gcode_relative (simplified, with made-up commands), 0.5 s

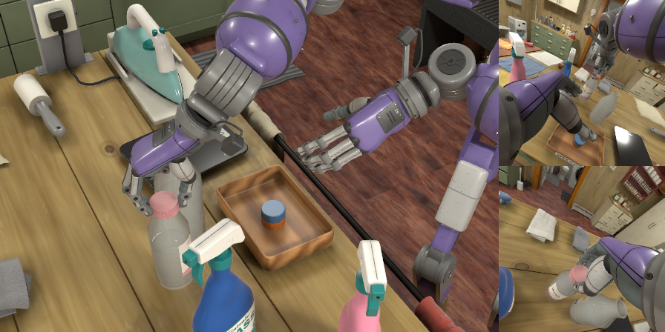R 702 -347 205, -2 -1 -100, 66 -75 -1, 34, tips 13 22 124, 25 70 125, 7 72 125, -10 43 56. L 470 -225 233, 13 -81 -57, -99 -16 -1, 88, tips 15 4 124, 21 -98 125, 4 -98 125, -12 -99 122. Camera 1203 178 917, -60 -44 -67, -58 81 -2

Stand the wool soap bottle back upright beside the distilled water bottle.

T1 G91 G1 X2.2 Y-1.2 Z-29.6 A0.1 B0.1 C0.8 S18.7
T1 M100 (thumb) 1.4 0.5 -0.7
T1 M100 (middle) -0.8 0.9 -0.5
T2 G91 G1 X-0.1 Y-0.2 Z0.0 A0.0 B0.0 C0.0 S87.3
